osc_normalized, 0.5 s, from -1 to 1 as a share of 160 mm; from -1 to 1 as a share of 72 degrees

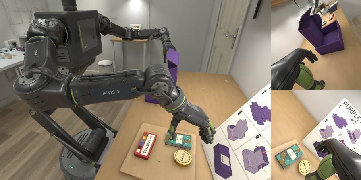R 603 -362 889, 1 0 -100, 94 34 0, 80, tips 15 -1 125, 21 94 125, 4 94 125, -13 95 122, -27 95 107. L 488 318 885, 9 -19 -98, -43 88 -21, 63, tips 15 -8 124, 23 -86 125, 6 -86 125, -10 -40 67, -21 -39 60. Base. Camera 545 -741 1241, -23 84 -48, 97 26 -1

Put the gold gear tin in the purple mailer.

[-0.010, -0.039, -0.274, 0.000, 0.000, 0.000, -0.67, 0.000, 0.000, 0.000, 0.000, 0.000, 0.000, 0.000, 0.000, 0.000, 0.000, 0.000, 0.000, 0.000, 0.000, 0.000, 0.004, -0.001, -0.002, 0.000, 0.000, 0.000, -0.32, 0.000, 0.000, 0.000, 0.000, 0.000, 0.000, 0.000, 0.000, 0.000, 0.000, 0.000, 0.000, 0.000, 0.000, 0.000, 0.000, 0.000, 0.000]
